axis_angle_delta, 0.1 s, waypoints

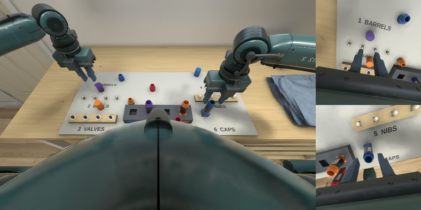R 353 -202 118, 0 0 -100, -3 -100 0, 46. L 459 282 125, 1 0 -100, 1 -100 0, 26. Base. Head 0 57. Camera 99 0 480, 54 0 -84, 0 -100 0

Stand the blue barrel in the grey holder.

right position: 0.0 -0.1 -3.6; rotation: 0.69 -0.72 0.02 0.1
left position: 0.0 0.0 0.0; rotation: -0.16 0.74 -0.65 0.8
base: -0.1 0.0 0.0
head: 0.7 -0.5
